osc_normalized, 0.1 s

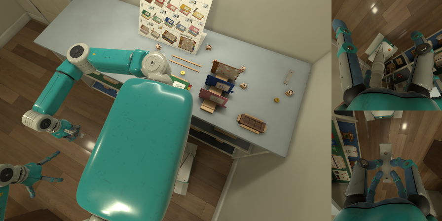R 415 24 93, -1 0 -100, 75 66 0, 27, tips 0 -20 122, 19 0 122, 0 20 122, -21 0 123. L 413 217 131, 1 0 -100, 100 -7 1, 124, tips 0 69 123, 92 0 112, 0 -69 123, -93 0 111. Base. Camera -115 39 845, 16 -31 -94, -95 -29 -6

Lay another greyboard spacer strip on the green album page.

[-0.003, 0.000, 0.001, 0.000, 0.000, 0.000, 0.81, 0.000, 0.000, 0.000, 0.000, 0.000, 0.000, 0.000, 0.000, 0.000, 0.000, 0.000, 0.000, -0.003, 0.000, 0.002, 0.000, 0.000, 0.000, -0.96, 0.000, 0.000, 0.000, 0.000, 0.000, 0.000, 0.000, 0.000, 0.000, 0.000, 0.000, 0.000, -0.003, 0.014, -0.068]
